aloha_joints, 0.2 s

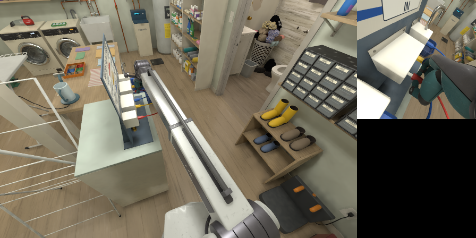R joints -28 97 309 7 -70 11, 787 448 1094, -25 13 -96, 91 36 -19, 0, tips 19 36 104, 19 59 104, 7 33 70, -8 29 64, -17 31 56. Torso joints 704. Base. Head 0 49. Camera 33 173 1682, 66 0 -75, 0 -100 0
[-0.487, 1.698, 0.309, 0.127, -1.222, 0.187, 0.00, 0.019, 0.036, 0.104, 0.019, 0.059, 0.104, 0.007, 0.033, 0.070, -0.008, 0.029, 0.064, -0.017, 0.031, 0.056, 0.704, 0.000, 0.000, 0.000, 0.000, 0.849]

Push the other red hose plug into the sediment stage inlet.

[-0.489, 1.703, 0.309, 0.126, -1.227, 0.189, 0.00, 0.021, 0.060, 0.085, 0.025, 0.034, 0.083, 0.007, 0.033, 0.070, -0.008, 0.029, 0.064, -0.016, 0.031, 0.058, 0.704, 0.000, 0.000, 0.000, 0.000, 0.847]
